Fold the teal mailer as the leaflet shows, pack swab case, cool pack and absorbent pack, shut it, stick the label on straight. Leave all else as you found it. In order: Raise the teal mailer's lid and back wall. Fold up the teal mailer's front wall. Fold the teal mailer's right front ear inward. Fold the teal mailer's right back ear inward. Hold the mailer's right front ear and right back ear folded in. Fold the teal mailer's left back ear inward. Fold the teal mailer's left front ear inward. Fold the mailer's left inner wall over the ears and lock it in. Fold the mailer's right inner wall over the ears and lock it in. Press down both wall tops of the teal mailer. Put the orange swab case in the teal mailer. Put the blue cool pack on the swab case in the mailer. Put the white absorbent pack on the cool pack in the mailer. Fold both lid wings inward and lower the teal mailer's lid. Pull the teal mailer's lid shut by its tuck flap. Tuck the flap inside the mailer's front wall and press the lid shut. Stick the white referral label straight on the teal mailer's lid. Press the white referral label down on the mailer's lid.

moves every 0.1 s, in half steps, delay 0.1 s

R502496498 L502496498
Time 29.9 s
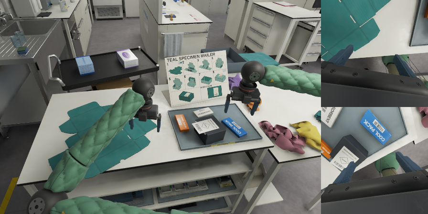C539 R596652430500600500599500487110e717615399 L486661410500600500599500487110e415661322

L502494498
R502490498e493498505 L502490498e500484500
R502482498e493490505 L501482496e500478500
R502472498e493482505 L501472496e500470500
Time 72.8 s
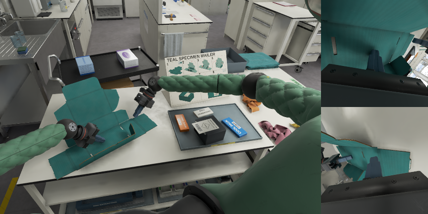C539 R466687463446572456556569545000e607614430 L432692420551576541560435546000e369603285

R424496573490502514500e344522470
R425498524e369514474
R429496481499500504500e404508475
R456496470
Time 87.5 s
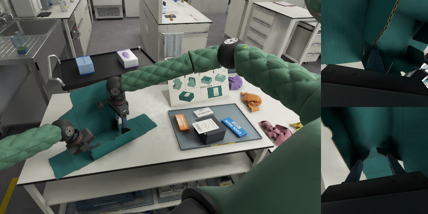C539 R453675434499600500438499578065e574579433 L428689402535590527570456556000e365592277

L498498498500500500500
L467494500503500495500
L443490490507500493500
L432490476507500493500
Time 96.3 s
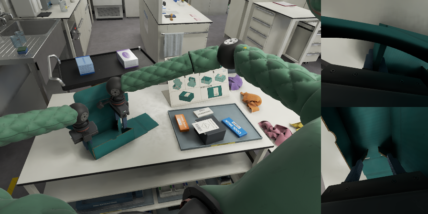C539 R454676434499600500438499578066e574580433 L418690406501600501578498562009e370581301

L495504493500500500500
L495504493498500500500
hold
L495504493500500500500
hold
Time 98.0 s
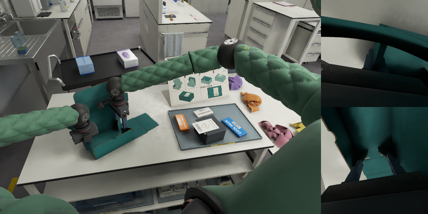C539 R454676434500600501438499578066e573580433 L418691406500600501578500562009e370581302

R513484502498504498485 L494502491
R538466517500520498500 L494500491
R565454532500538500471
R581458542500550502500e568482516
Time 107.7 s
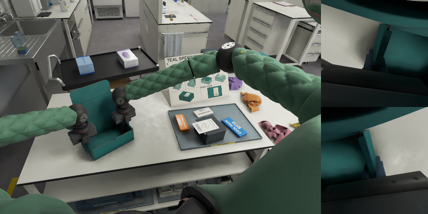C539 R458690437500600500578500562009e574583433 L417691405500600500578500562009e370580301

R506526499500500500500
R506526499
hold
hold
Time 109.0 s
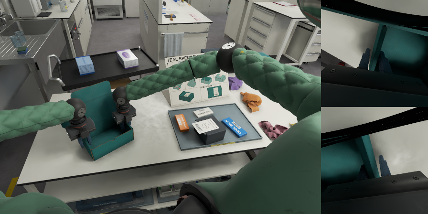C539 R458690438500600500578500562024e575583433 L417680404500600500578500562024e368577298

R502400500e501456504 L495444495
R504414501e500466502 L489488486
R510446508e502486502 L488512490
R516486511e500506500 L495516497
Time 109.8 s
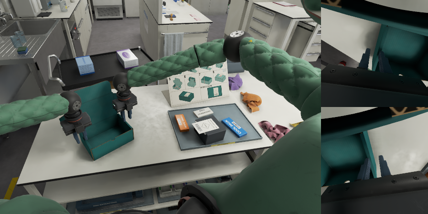C539 R460674439500600499578500562024e580573435 L414674403500600500578500562024e367573294

R502516498
R504520499
R504520499
hold
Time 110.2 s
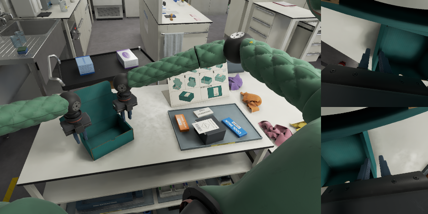C539 R460674439499600500578501562024e580574435 L414674403500600501578499562024e367573294

R504518499502500498500
hold
hold
R504492499 L503492495
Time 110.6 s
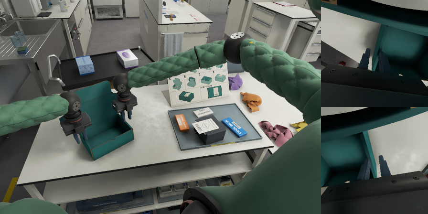C539 R460674439499600500578501562024e579574435 L414674403500600501578499562024e367573294

R506464499502498498500 L501464496498502500503
R514432499502488500500e507468503 L499432496500516502500e497470494
R526414499500478500505e520454506 L501412494504532501506
R543436502500464500500 L500424490504546501500
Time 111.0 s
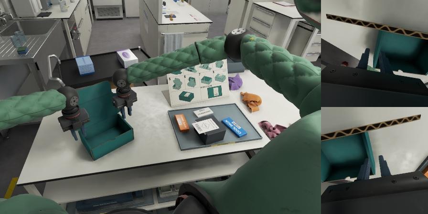C539 R461666440500600500575500567024e582570435 L413666403500600501583499556033e366571292

R552470504500452500508 L496446491504554499504
R556494508500446500500 L491460496504558499500
R553502510500446500503e533510504 L490466500506558499505e499490494
R553504512500444500500e533508504 L489468498506558499500
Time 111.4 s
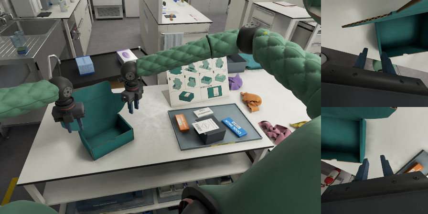C539 R472660441500600500548500587035e591565437 L412655401502600504598498521042e365566287

R553500510500444500504e535508504 L491464496506558501505
R554498506500446500500 L495464493506558501500
R556498506500446500503 L495462493506558501505
R556500506500446498500e533504500 L493466493506558499500
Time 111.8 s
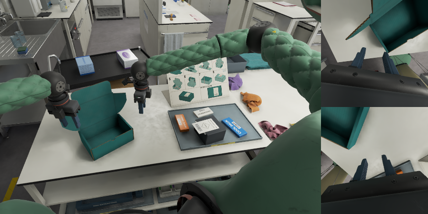C539 R482661443500600500511500599042e602565438 L410648401504600508598497479052e364563282

R554498508500446498504e531502500 L493464495506558499505
R555498510500446500500e533504500 L491464496506558499500
R555500510500446500503e536508499 L490466500504556501503
R555500510500446500500e538508499 L482470514504554501500
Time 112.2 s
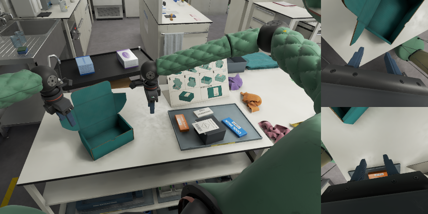C539 R493661445500600500472500596049e612564438 L408642400509599509581498442060e363562277

R554498508500446500503e534506498 L473474531506548499500
R554500508500444500500e534504498 L461488554506530497500e510508551
R557502510500444500504e538508499 L457504565e515514566
R553494510500446500500e532502496 L472500548
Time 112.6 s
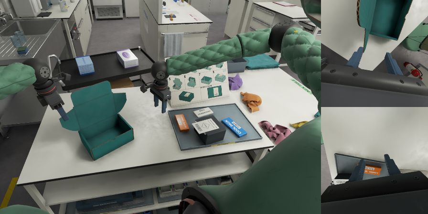C539 R504661447500600500437500578056e622564437 L401638408512599509562500422060e364562280

R554502508500446500503e534508496 Le506508531
R554498504500446500500e533508494
R556492506500446500504e535502493 Le504494522
R556502506500446500500e533510494
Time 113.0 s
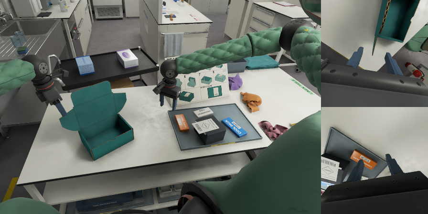C539 R514661449500600500412500548063e632562436 L398639413512599510562500422060e364562284

R553496510500446500503 L502492502
R557506510500446500500
R553504510500446500503
R552516508500446500500e527510493
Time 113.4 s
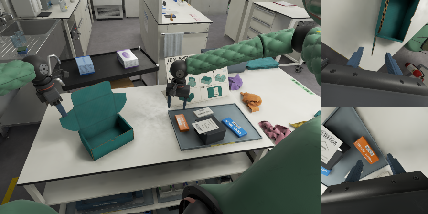C539 R525662451500600500401500511069e642562433 L398639413512599510562500422060e365562284

R550532507500448500500e520516496
R535556504500466500500e502530500 Le506504519
R518570501500484500500
R508558499
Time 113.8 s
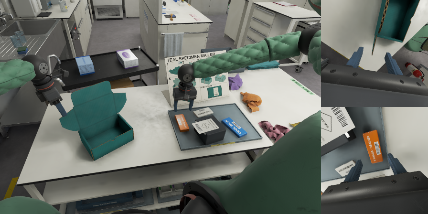C539 R533671452500600500402500481069e649564432 L398639412512599510563500422060e365561284

hold
hold
R503498495
hold
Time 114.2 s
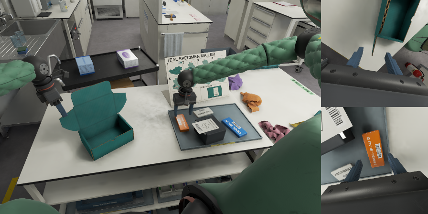C539 R534675453500600500402500481069e648568432 L398639413512599510562500422060e365562284

hold
hold
hold
L504496497
hold
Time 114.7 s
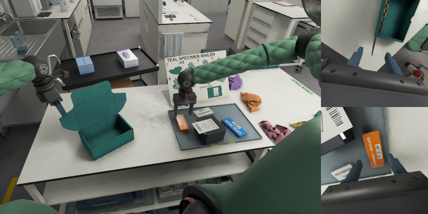C539 R534676453500600500402500481069e648568432 L398639413512599510562500422060e365562284

hold
hold
R501522496
R499546494 L502496500
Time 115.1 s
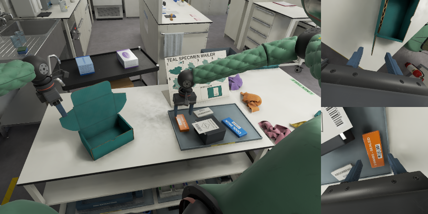C539 R533676452500600500402500481069e648568432 L398639412512599510562500422060e364562284

R499556494
R499546496e469526508
R502542498e474526505
R502534500e476526504
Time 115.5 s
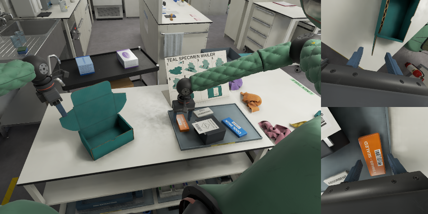C539 R533687452500600500402500481069e645573433 L398639413512599510562500422060e365562284

R504520497
hold
R502496500
R502496500500500500478
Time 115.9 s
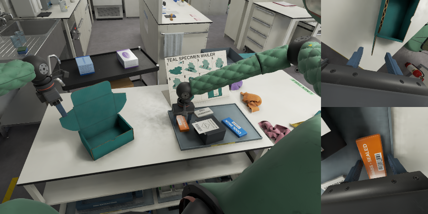C539 R533691452500600500402500481069e644576433 L398639412512599510562500422060e365561284

hold
R502496500
hold
hold
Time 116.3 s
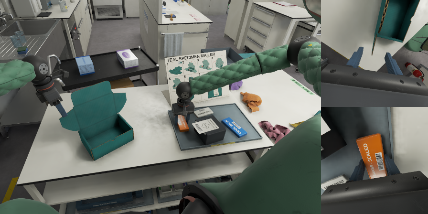C539 R533691452500600500402500481051e644576433 L398639412512599510562500422060e365561284

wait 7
R502494498
R502474498
R502452500
R504438499
R504442497e498476500
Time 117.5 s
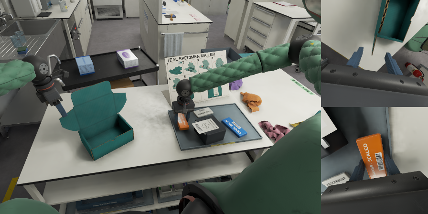C539 R533686452500600500402500481051e645574433 L398639413512599510562500422060e365561284

R502460500 Le506510519
R502484498e485496505
Re486508503
hold
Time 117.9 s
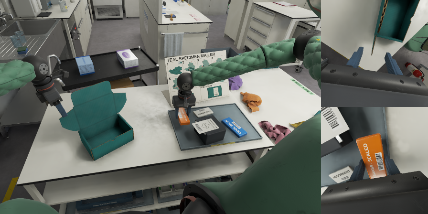C539 R533679451500600500402500481051e647570432 L398640412512599510562500422060e364563284

hold
R504458497500502500500
R493412497500506500500
R462408491502520500500e467466508 Le504506520
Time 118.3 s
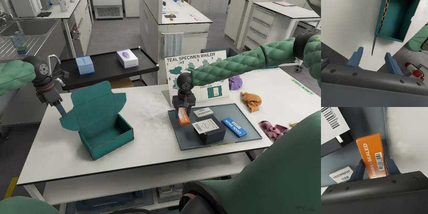C539 R533676452500600500402500481051e647568432 L398639413512599510562500422060e364561284

R429438481500536500500e432482519
R404466477500548500500e402496522
R400488478500552500500e396506522
R398500477500554500500e390514519
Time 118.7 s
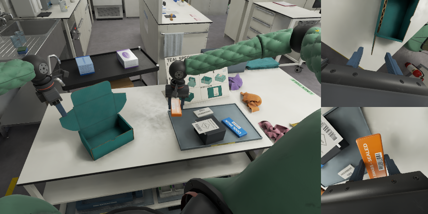C539 R520662449500600500400500503051e638562434 L398638412512599510562500422060e364561284

R400494478500552502500
R402498476500552502500
R404496475500552502500
R399496474500552500500e387516503
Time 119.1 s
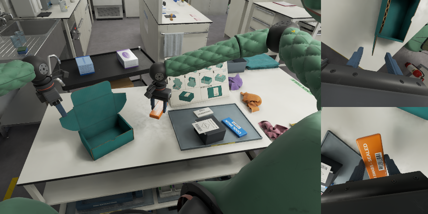C539 R499662445500600500409500541051e618564437 L398639413512599510562500422060e364562284

R397498473500550500500e385512497
R392500469502544502500e381516494
R393504463502536502500e384530489 Le504504520
R396506455500526500500e383532483
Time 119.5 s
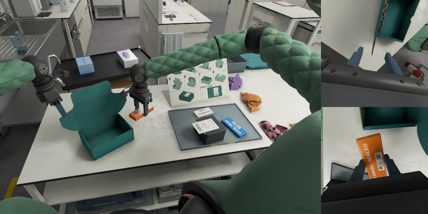C539 R477662439500600500428500570051e597565437 L398639412512599510562500422060e365562284

R401506450500514500500e386526479
R410510446e392530476
R412510445e399532472
R410510444500500502500e394530467
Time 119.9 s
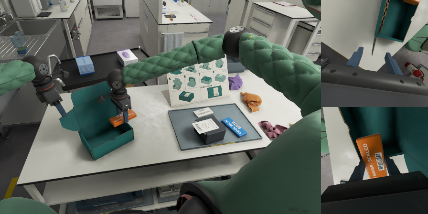C539 R455665430501600500438500578051e576569434 L398639412512599510562500422060e365561284

R415508449e398526464
R445504468
hold
R504496499
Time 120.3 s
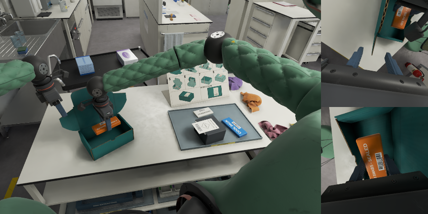C539 R438667420501600500438500578051e559572429 L398639412512599510562500422060e365561285

hold
hold
hold
R500526500
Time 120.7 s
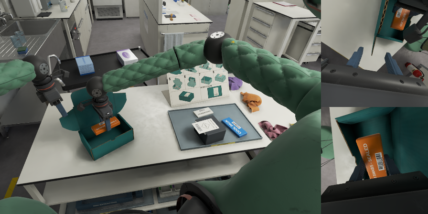C539 R439667420500600500438500578051e560572429 L399639413512599510562500422060e365561285

R500552500
R502570500
R504568499e475552484
R506568499e477550484
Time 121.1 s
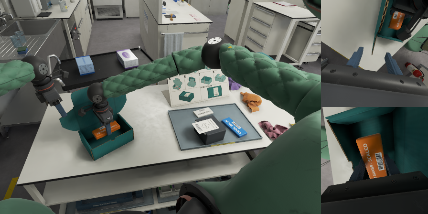C539 R438676420500600500438500578051e558578428 L398639412512599510563500422060e365561285

R504558499e477546484
R504546497
R502526500
R502512500
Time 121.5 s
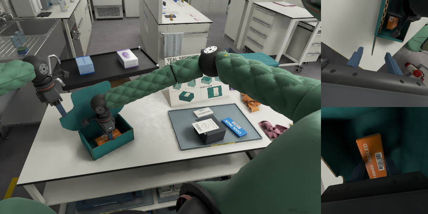C539 R438690420500600500438500578051e556585426 L398639412512599510562500422060e365561285

hold
hold
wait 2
R504496497500500500517
hold
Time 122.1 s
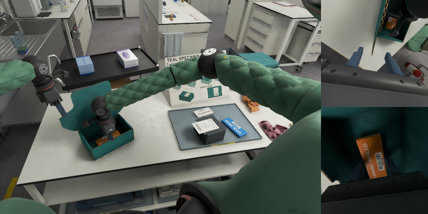C539 R438692420500600500438500578051e556587426 L398639412512599510562500422060e365561285

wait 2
R502496500
hold
R502488498
R504450497
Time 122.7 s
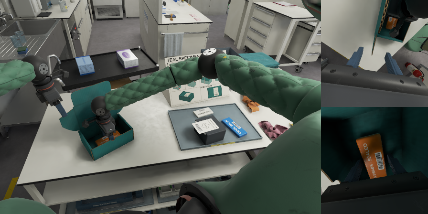C539 R438691420500600500438500578068e556587426 L398639412512599510562500422060e365561285

R504404499e501458506
R502376500e501442508
R509376502500500500503e503444507
R538404517e531456514
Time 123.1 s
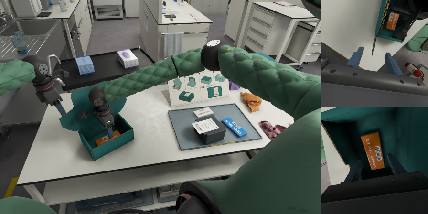C539 R438675420500600500438500578068e558577428 L398639413512599510562500422060e365561285

R571426540500500500505e561466523
R605462558e589480528
R624484566e601494528
R634498562500496500500e608500524
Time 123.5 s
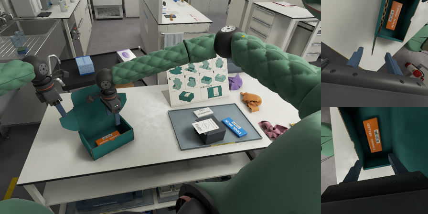C539 R450660427500600501438499578073e573567433 L398639412512599510562500422060e365561285

R636500552500490500500e610502520
R639496537500478498500e616500513
R640496520500468498503e620502508
R647500511500460498500e624502501
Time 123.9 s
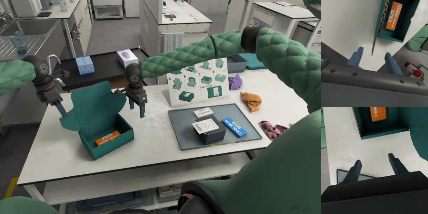C539 R478660438500600500432499573073e599564438 L398639413512599510562500422060e365561284

R646500507498458500500e623498495
R646500507498458500500e622498487
R646498507500458500500e621496481 Le503508518
R644502505500458498500e618502476
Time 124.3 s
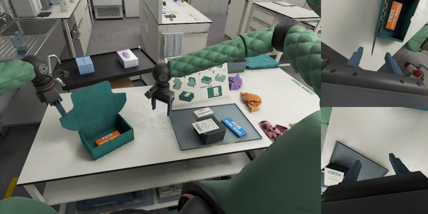C539 R508660440499600500413499550076e628562436 L398639412512599510562500422060e364561284

R646496507500458498500e622494469
R647502505500458498500e621504461
R646496507500458500500e622500455 Le506500521
R645502505500458500500e618504447
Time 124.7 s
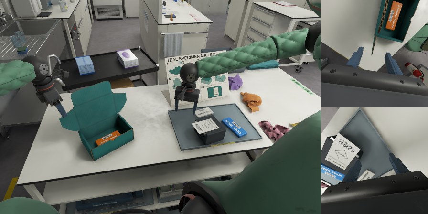C539 R538661442500600500402500522076e656561429 L398639413512599510562500422060e364562284

R644498507500458500500e611498442
R645502505500458498500
R644498507500458498500
R644502505500458498500
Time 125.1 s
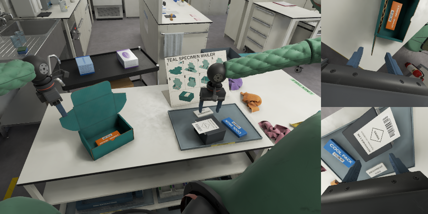C539 R568661443500600500400500491076e684561415 L398639412512599510562500422060e365561284

R642502506500458500500e595510421 Le505504517
R629516504500462500500e576512429
R611534504500468500500e558516442
R569562501500480498500e519520482
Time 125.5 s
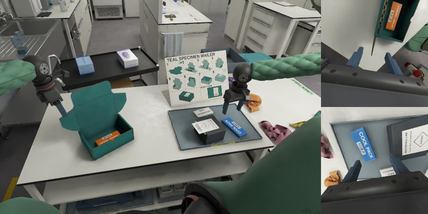C539 R597663445499600500407500463076e706563396 L399639412512599510562500422060e365561285

R529576501500490498500e487516515
R502554500
R498520500
hold
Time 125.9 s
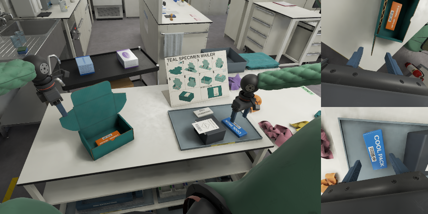C539 R606676445500600499411500454076e708567394 L399639413512599510563500422060e365561285

R501494494
hold
hold
R498496498
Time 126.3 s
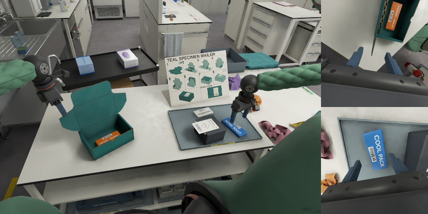C539 R606676445500600500411500454076e709567393 L399639412512599510562500422060e365561285

hold
hold
hold
R499496496
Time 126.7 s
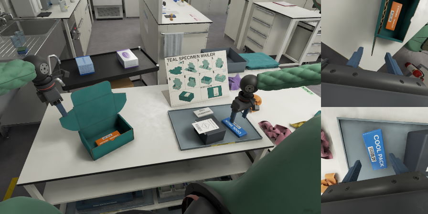C539 R606676445500600500411500454076e708567394 L399639413512599510562500422060e365561285

hold
R495510497
R489534498
R487548496
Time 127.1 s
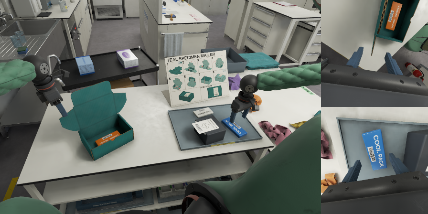C539 R605677445500600500411500454076e708567394 L399639412512599510562500422060e365561285

R491546498
R498542498
R500536498e474508525
R499528496
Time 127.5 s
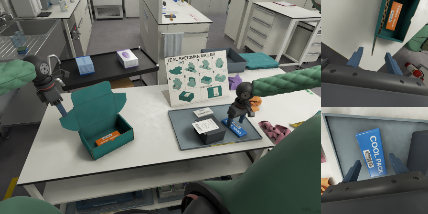C539 R604687445500600500411500454076e704570398 L399639413512599510562500422060e365561285

hold
hold
hold
R502496498500500500478
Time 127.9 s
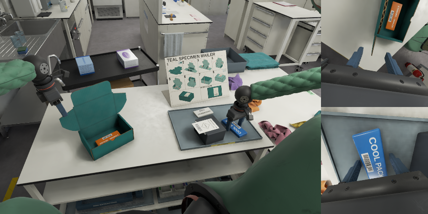C539 R603691445500600500411500454076e703570399 L399639413512599510562500422060e365561285

hold
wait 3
R500498498502500500496
hold
R500496498
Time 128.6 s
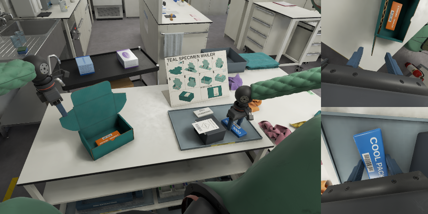C539 R604691445501600500411500454057e703570399 L399639413512599510562500422060e365561285

hold
R500498498
R500486498
R500462498
R499442496
R499434496
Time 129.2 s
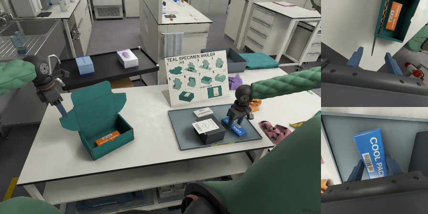C539 R604688445500600500411501454057e704570398 L399639413512599510562500422060e365561285

R500448498
R500472498
hold
hold
